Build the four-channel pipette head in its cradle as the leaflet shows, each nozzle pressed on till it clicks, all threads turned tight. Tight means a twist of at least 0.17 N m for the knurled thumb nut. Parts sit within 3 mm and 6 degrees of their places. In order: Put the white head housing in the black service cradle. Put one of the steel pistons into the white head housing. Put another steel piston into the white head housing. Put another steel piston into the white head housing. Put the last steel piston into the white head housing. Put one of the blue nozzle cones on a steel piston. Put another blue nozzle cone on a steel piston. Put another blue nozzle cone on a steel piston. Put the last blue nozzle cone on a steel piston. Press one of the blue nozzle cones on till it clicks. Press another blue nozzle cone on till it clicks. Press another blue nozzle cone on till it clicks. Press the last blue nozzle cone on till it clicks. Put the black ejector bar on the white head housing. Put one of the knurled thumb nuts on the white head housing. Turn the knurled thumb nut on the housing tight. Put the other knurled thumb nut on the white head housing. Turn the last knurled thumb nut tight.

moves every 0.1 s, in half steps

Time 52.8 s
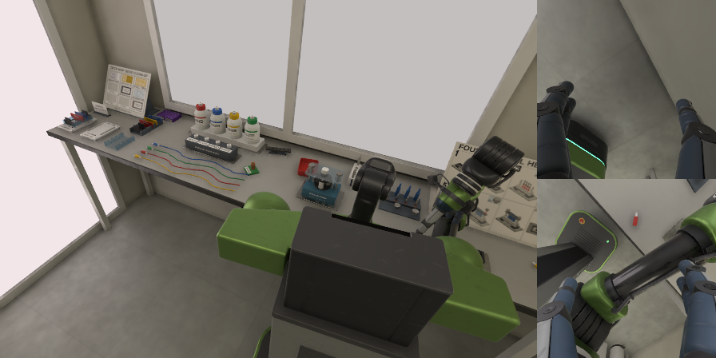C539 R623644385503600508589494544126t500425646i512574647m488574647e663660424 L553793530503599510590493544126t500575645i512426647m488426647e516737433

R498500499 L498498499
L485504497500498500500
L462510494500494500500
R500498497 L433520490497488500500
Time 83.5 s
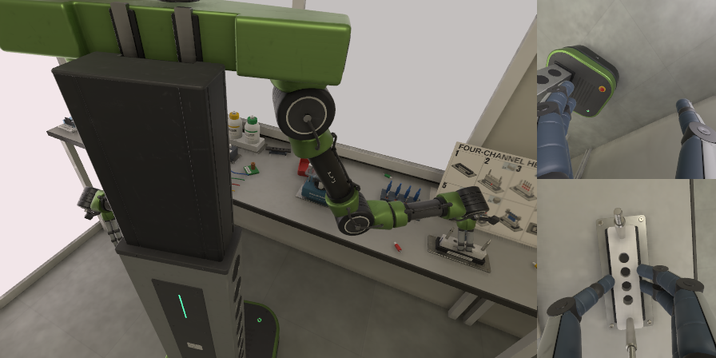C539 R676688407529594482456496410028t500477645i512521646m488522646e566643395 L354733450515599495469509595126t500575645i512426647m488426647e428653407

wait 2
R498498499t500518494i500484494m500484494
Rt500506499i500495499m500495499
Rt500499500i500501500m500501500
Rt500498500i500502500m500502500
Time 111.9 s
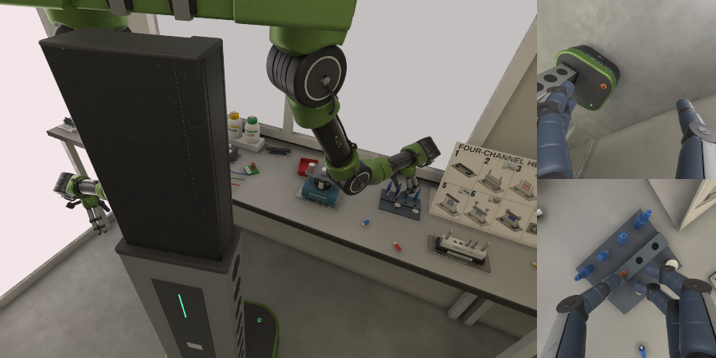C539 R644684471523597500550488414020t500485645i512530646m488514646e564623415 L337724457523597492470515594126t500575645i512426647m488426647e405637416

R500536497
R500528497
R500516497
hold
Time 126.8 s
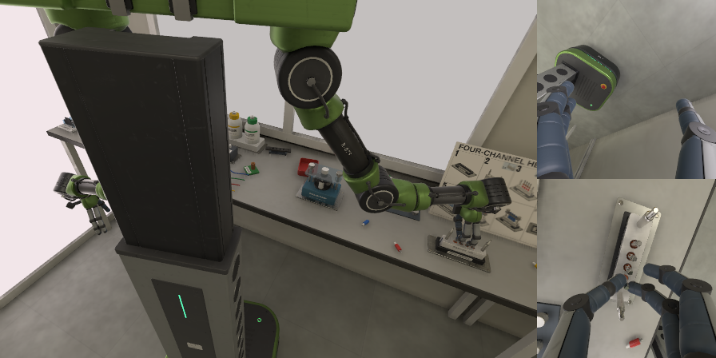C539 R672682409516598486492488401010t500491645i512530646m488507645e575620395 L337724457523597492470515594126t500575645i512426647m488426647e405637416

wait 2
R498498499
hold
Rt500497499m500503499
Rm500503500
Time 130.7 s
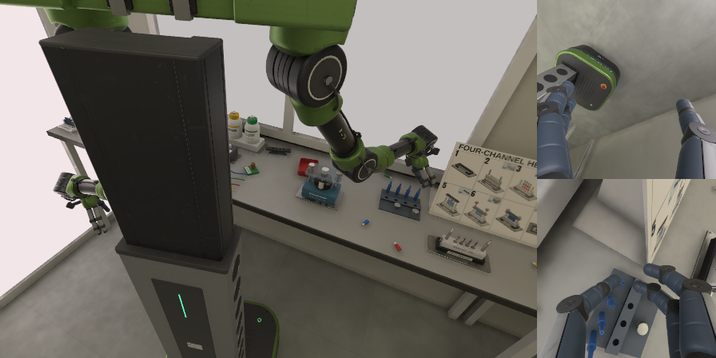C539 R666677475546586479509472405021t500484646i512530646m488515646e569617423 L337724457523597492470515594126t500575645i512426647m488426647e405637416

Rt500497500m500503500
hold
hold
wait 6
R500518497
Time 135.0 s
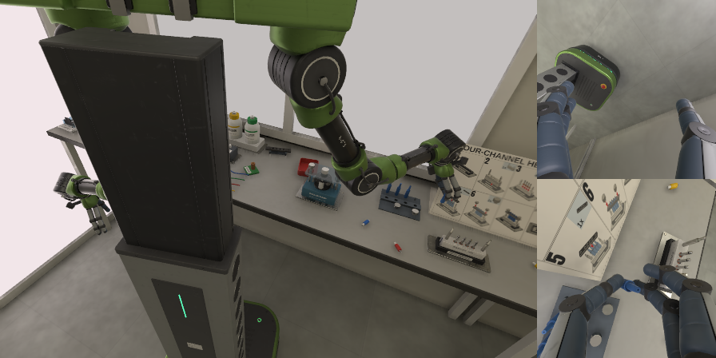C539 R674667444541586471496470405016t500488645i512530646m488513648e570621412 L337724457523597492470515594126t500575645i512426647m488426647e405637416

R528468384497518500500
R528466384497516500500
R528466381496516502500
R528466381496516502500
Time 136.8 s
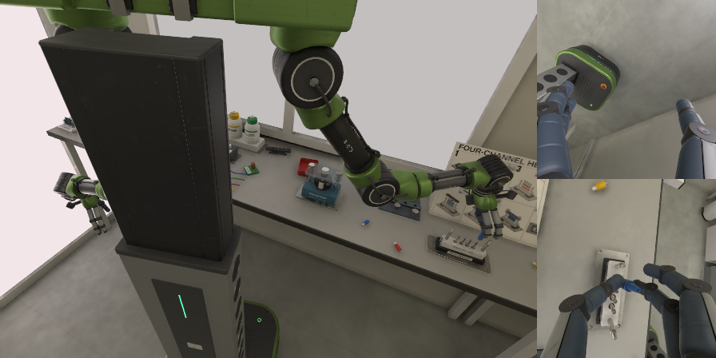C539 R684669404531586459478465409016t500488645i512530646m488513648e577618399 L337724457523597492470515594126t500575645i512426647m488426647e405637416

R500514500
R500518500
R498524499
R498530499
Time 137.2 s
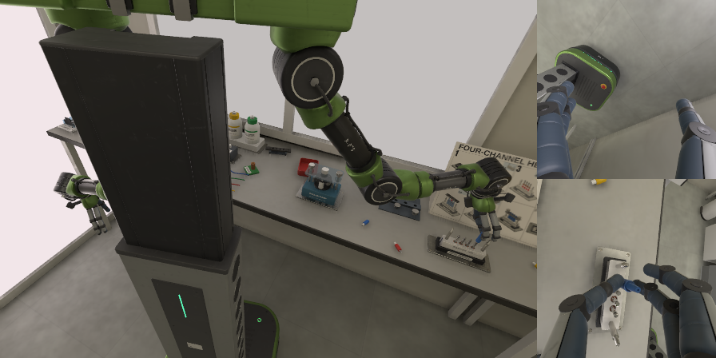C539 R684672404530586458478463409016t500488645i512530646m488513648e578617400 L337724457523597492470515594126t500575645i512426647m488426647e405637416

R497536498
R497538498
R497536498
R498524499
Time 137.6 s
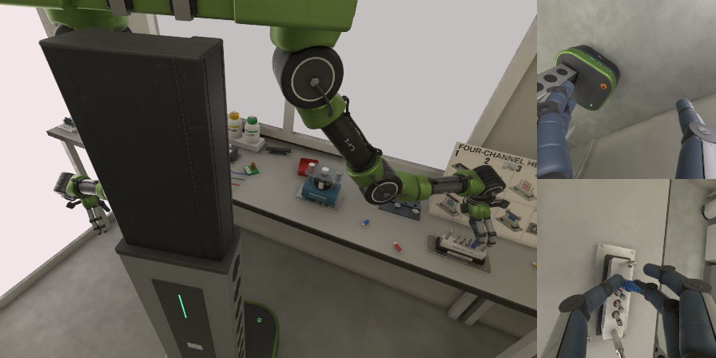C539 R684679404530586458478463409016t500488645i512530646m488513648e579617400 L337724457523597492470515594126t500575645i512426647m488426647e405637416

hold
hold
hold
Rt500496499m500503499
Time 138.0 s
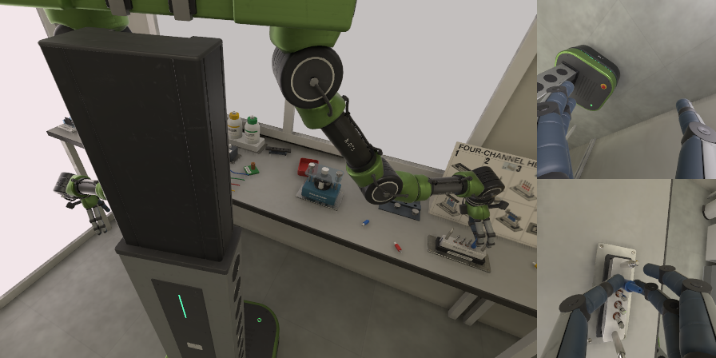C539 R684680404530586458478463409015t500489644i512530646m488513648e579617400 L337724457523597492470515594126t500575645i512426647m488426647e405637416

Rt500497499
Rt500497499
Rt500496500m500503500
Rt500496501
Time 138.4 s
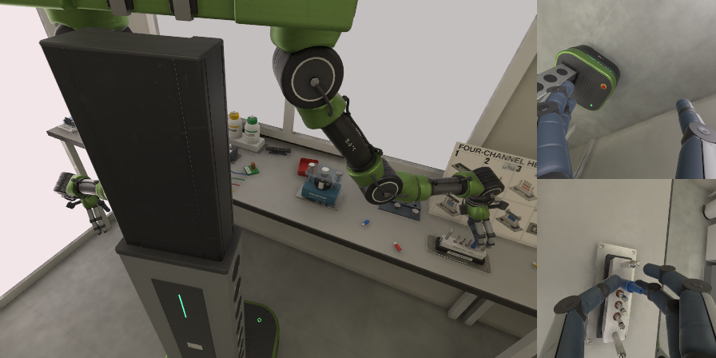C539 R684680404530586458479463409022t500484643i512530646m488517647e579617400 L337724457523597492470515594126t500575645i512426647m488426647e405637416

Rt500496502
Rm500501499
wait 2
R498476499
R497452498
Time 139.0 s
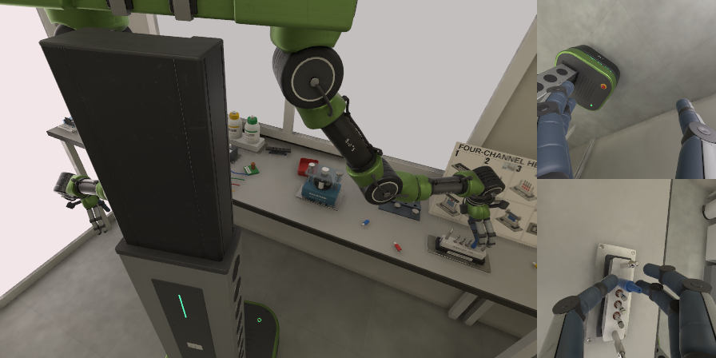C539 R684678404530586458478464409025t500481645i512530646m488518647e579617400 L337724457523597492470515594126t500575645i512426647m488426647e405637416

R497426500
R495416504
R487420528500496500500
R477436555501492498500
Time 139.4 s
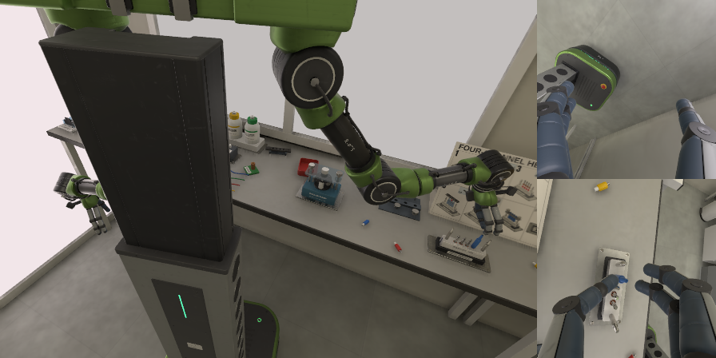C539 R683665407530586459479464409025t500481645i512530646m488518647e578617400 L337724457523597492470515594126t500575645i512426647m488426647e405637416

R465468584501488498500
R460498602502486497500
R457518612504484498500
R456526614504484498500
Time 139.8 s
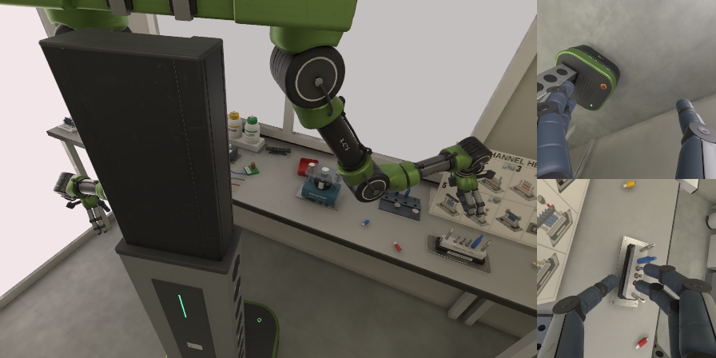C539 R677664425535586463487465407025t500481645i512530646m488518647e573620405 L337724457523597492470515594126t500575645i512426647m488426647e405637416

R456524614505484496500
R454526613505484496500
R456524614505484496500
R456524614505484496500
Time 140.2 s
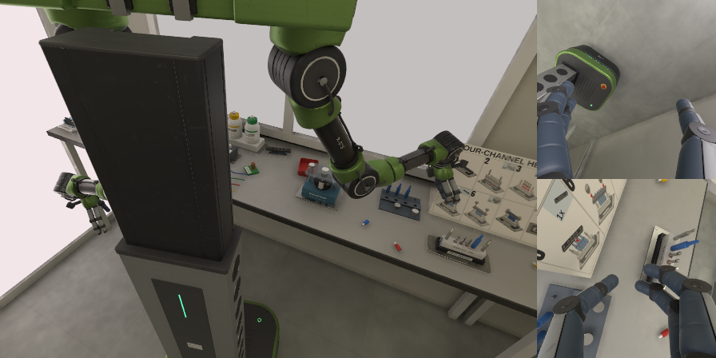C539 R670669445540586469495468405025t500481645i512530646m488518647e568622411 L337724457523597492470515594126t500575645i512426647m488426647e405637416

R456526614504484498500
R456526614504484498500
R456524614507484498500
R456524610507484498500
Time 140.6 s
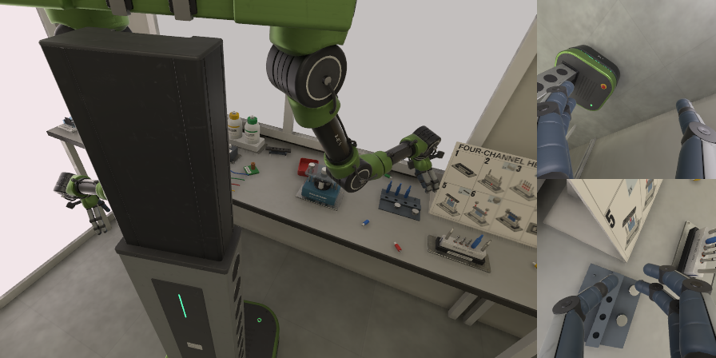C539 R662674466544586475504470405025t500481645i512530646m488518647e565622417 L337724457523597492470515594126t500575645i512426647m488426647e405637416

R463520594506486499500
R470516575504490498500
R482508544
hold
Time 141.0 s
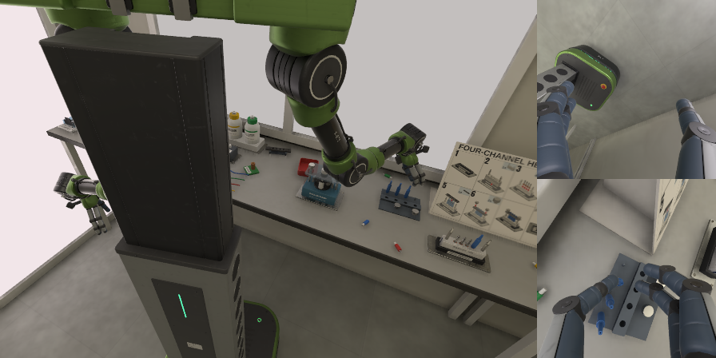C539 R657677478546586479509472404025t500481645i512530646m488518647e563621422 L337724457523597492470515594126t500575645i512426647m488426647e405637416

hold
hold
R500518497500498500500
R500540497
R498558499
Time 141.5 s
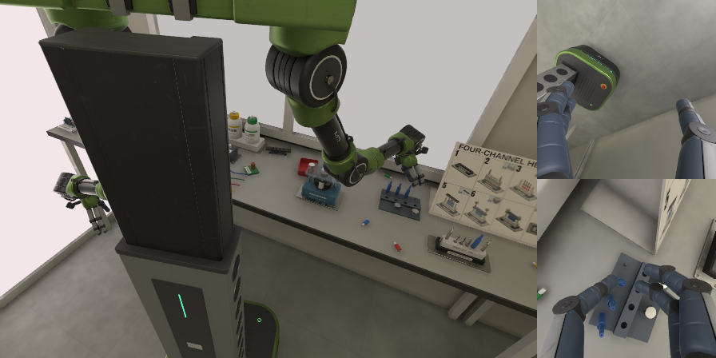C539 R657679478546586479509472405025t500481645i512530646m488518647e563621423 L337724457523597492470515594126t500575645i512426647m488426647e405637416

R498560499
R498552499
R498540496
R498522496
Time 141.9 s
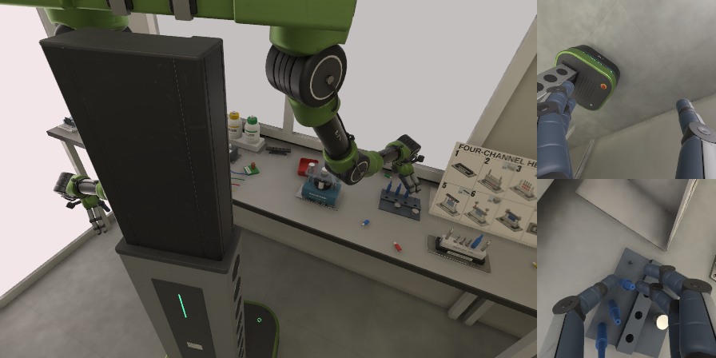C539 R657689478546586479510472405025t500481645i512530646m488518647e564620423 L337724457523597492470515594126t500575645i512426647m488426647e405637416

hold
R498500499
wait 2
Rt500504501m500497501
hold
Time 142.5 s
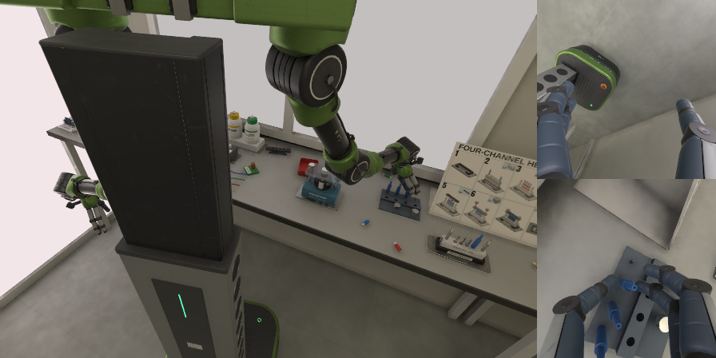C539 R657690478547586479510472405025t500482645i512530646m488518647e564620423 L337724457523597492470515594126t500575645i512426647m488426647e405637416

Rt500504500
Rt500504499m500497500
Rm500496500
Rt500502500m500496500
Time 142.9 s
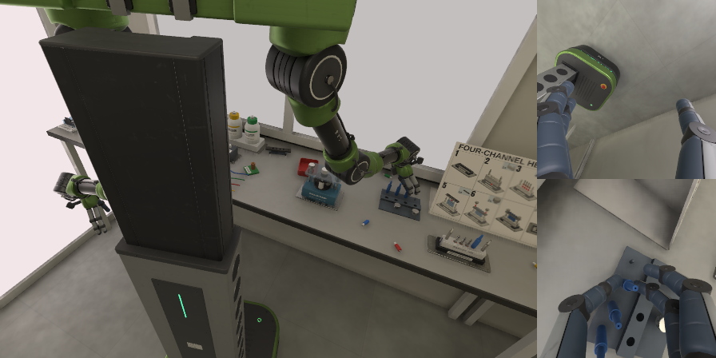C539 R657690478547586479510472405018t500487645i512530646m488514648e564620423 L337724457523597492470515594126t500575645i512426647m488426647e405637416

Rm500496499
Rt500502500m500495499
Rt500503500m500495499
Rt500504499
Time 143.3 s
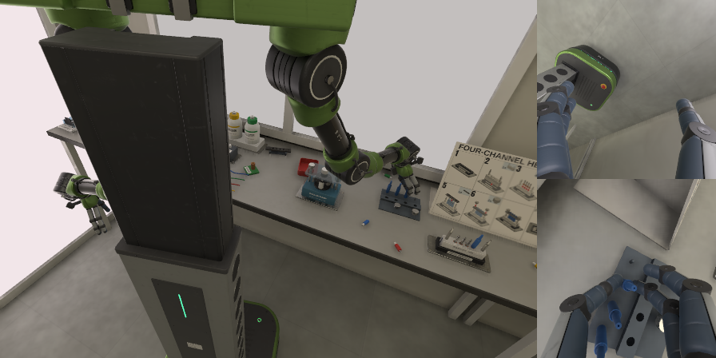C539 R657690478547586479510472405017t500487646i512530646m488512648e564620423 L337724457523597492470515594126t500575645i512426647m488426647e405637416

hold
Rt500504498
hold
R500496497
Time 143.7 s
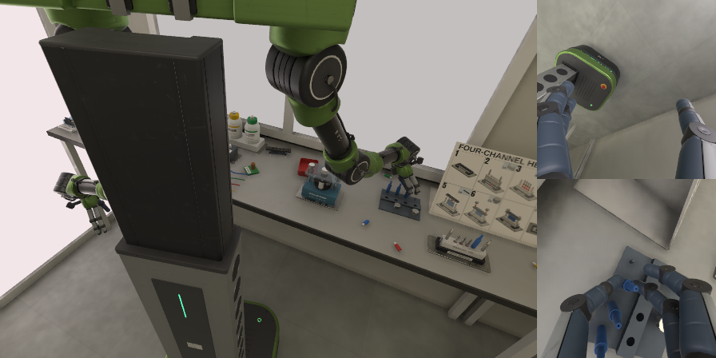C539 R657690478546586479510472405016t500488645i512530646m488513648e564620423 L337724457523597492470515594126t500575645i512426647m488426647e405637416

R500476497
R501452496
R502428487500502500500
R506418472499504502500
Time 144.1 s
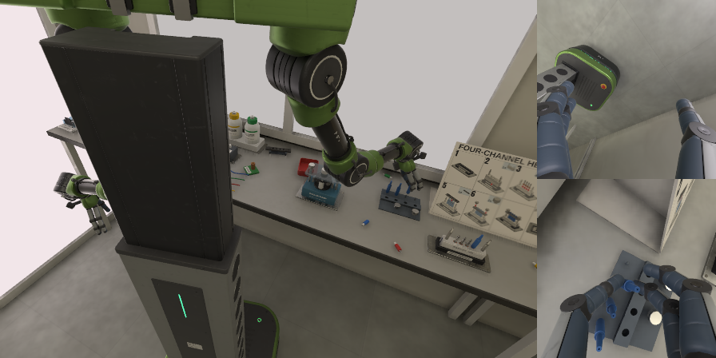C539 R658682477546586479509472404016t500488645i512530646m488513648e563621422 L337724457523597492470515594126t500575645i512426647m488426647e405637416

R517422443499508502500
R526436417499512502500
R533452395497514500500
R535462385497516500500
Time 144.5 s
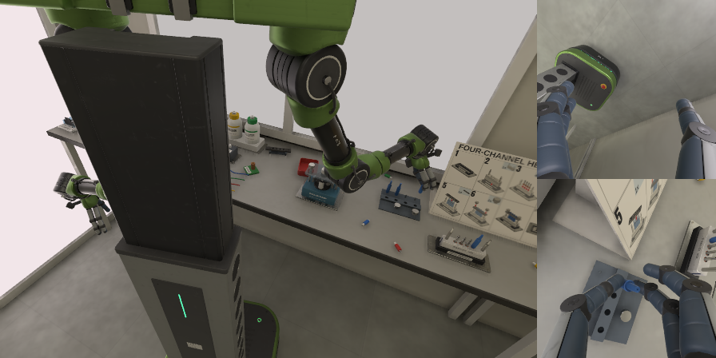C539 R662671463544586476503471404016t500488645i512530646m488513648e563623417 L337724457523597492470515594126t500575645i512426647m488426647e405637416

R536466380496516502500
R535468382496518502500
R535468382496518502500
R535468382496518499500
